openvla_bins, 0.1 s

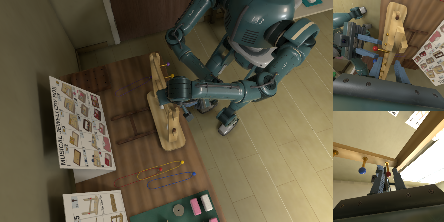R 61 -38 878, -74 30 -60, 24 95 19, 26. L 15 -51 851, -10 4 99, -96 27 -11, 35. Base. Camera 1097, -2 -44 -90

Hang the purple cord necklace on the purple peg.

128 128 128 128 128 128 61 140 122 124 128 128 128 82 128 128 128
